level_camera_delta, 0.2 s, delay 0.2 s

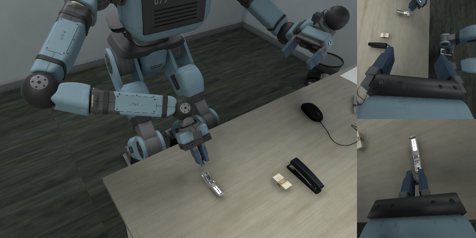R 95 685 569, 38 76 -53, -88 12 -47, 12. L 410 457 818, -66 61 -43, -48 9 87, 94. Camera 751, 2 67 74, 100 -3 0

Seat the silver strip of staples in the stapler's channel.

R518513468500500500497 L500500500
